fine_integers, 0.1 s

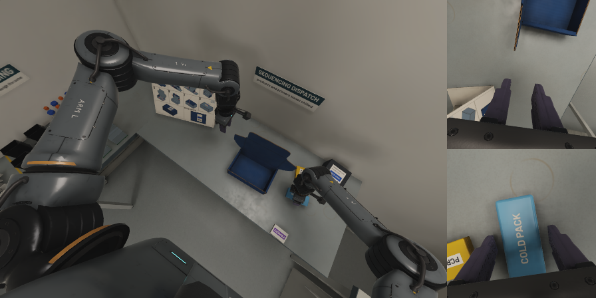R 483 -272 825, 3 -31 -95, -100 -9 0, 76. L 528 216 1052, 0 0 -100, -100 -1 0, 32. Base. Camera 209 30 1664, 33 20 -92, 53 -85 0
48321,-27219,82548,21466,-19567,3423,7562,52828,21631,105235,22356,-22042,-41,3238,0,0,0

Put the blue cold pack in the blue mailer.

48374,-27213,81805,21443,-19588,3427,7262,52861,21622,105242,22382,-22024,-31,3238,5,0,0
